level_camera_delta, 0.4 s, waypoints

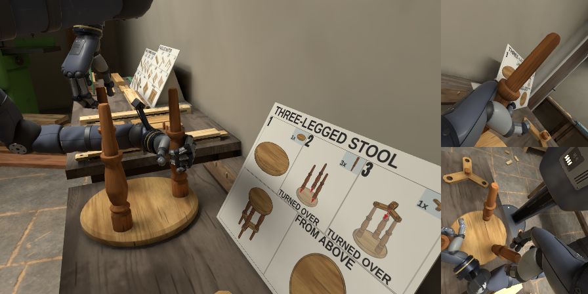R -281 162 729, 19 93 33, -47 38 -80, 35, tips 15 21 124, 24 71 125, 6 72 126, -10 40 66, -21 39 59. L -97 288 640, 12 13 -98, -98 14 -11, 5, tips 24 -10 124, 18 -30 83, 6 -31 76, -8 -25 78, -20 -38 104. Base. Camera 437, -1 37 93, 100 2 0

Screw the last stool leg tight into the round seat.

R502501501500426500500t500499499i500500499m500500500r500500500l500500500 L501504500499500501499t499499500i500500500m500499495r499500494l501502499 B500500500
